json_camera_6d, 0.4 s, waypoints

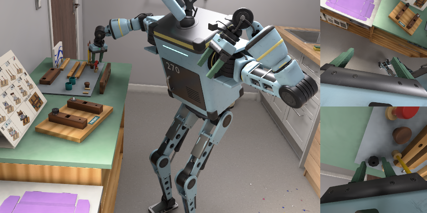R -426 -308 2155, -22 79 58, -77 23 -60, 45. L 161 -136 1141, -57 77 30, -16 -46 87, 110. Base. Camera 765, 8 -89 -45
{"right": {"position": [-0.426, -0.308, 2.155], "rotation": [0.602, 0.576, -0.553, -0.768, 0.227, -0.599], "gripper": 0.045}, "left": {"position": [0.161, -0.136, 1.141], "rotation": [-0.807, -0.450, -0.381, -0.158, -0.458, 0.875], "gripper": 0.110}, "base": [0.000, 0.000, 0.000]}

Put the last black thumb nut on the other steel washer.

{"right": {"position": [-0.427, -0.301, 2.159], "rotation": [0.603, 0.573, -0.555, -0.769, 0.231, -0.597], "gripper": 0.045}, "left": {"position": [0.161, -0.136, 1.140], "rotation": [-0.807, -0.450, -0.382, -0.159, -0.457, 0.875], "gripper": 0.110}, "base": [0.000, 0.000, 0.000]}
